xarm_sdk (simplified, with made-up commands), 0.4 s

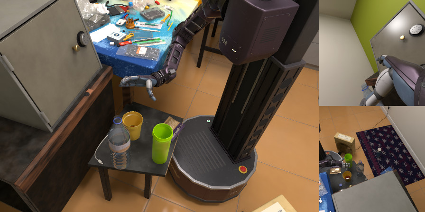R 456 -52 347, 59 80 -13, 76 -49 43, 81, tips 13 -31 89, 18 110 90, 3 110 91, -11 111 88, -25 104 72. Camera 698 609 1041, -31 -60 -73, -92 39 6
arm.set_servo_cartesian([456.3, -52.1, 346.7, 106.1, -63.1, 129.0])
arm.set_gripper_position(850)
arm.move_thumb(13.0, -31.1, 89.0)
arm.move_index(17.7, 110.0, 89.9)
arm.move_middle(3.3, 110.5, 90.8)
arm.move_ring(-10.7, 111.3, 88.0)
arm.move_little(-25.5, 103.7, 71.7)

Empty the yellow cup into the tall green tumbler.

arm.set_servo_cartesian([449.7, -93.7, 229.4, 157.9, -73.2, 60.5])
arm.move_thumb(12.9, -31.2, 88.9)
arm.move_index(17.6, 109.4, 90.5)
arm.move_little(-25.6, 104.9, 70.5)
